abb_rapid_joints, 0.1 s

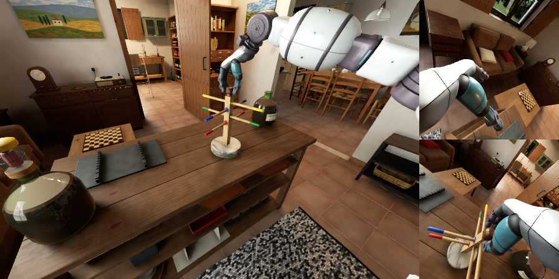R joints 148 63 -98 88 91 -69 15, 829 -433 342, -1 -1 -100, 98 18 -1, 41, tips 21 27 153, 33 89 154, 9 88 155. L joints 56 53 24 127 43 -105 112, 648 532 359, 78 -36 -51, -23 -92 31, 119, tips 21 14 152, 30 -130 154, 6 -130 154. Torso joints 334. Base. Camera 244 -40 524, 75 -37 -55, -44 -90 0
T_ROB_R: MoveAbsJ [147.6,62.9,-98.2,87.6,90.5,-68.6,15.2], vmax, fine, tool0;
T_ROB_R: g_MoveTo 40.8;
T_ROB_R: Set_thumb [21.3,27.3,153.3];
T_ROB_R: Set_index [33.4,88.7,154.4];
T_ROB_R: Set_middle [8.5,88.4,154.7];
T_ROB_L: MoveAbsJ [55.7,53.3,24.3,127.4,43.4,-104.6,111.7], vmax, fine, tool0;
T_ROB_L: g_MoveTo 119.0;
T_ROB_L: Set_thumb [21.4,13.5,151.9];
T_ROB_L: Set_index [29.9,-129.6,153.6];
T_ROB_L: Set_middle [5.8,-130.1,154.5];
Set_torso [333.7];
Set_base [0.0,0.0,0.0];

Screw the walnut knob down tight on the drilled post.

T_ROB_R: MoveAbsJ [143.7,62.2,-93.8,80.8,104.7,-69.2,-12.4], vmax, fine, tool0;
T_ROB_R: Set_thumb [21.6,27.0,153.3];
T_ROB_R: Set_index [33.3,89.4,154.4];
T_ROB_R: Set_middle [8.5,88.6,154.7];
T_ROB_L: MoveAbsJ [55.8,53.4,24.3,127.4,43.5,-104.6,111.8], vmax, fine, tool0;
T_ROB_L: Set_index [29.9,-129.5,153.6];
T_ROB_L: Set_middle [5.8,-130.0,154.5];
Set_torso [332.9];
Set_base [0.1,-0.1,0.0];
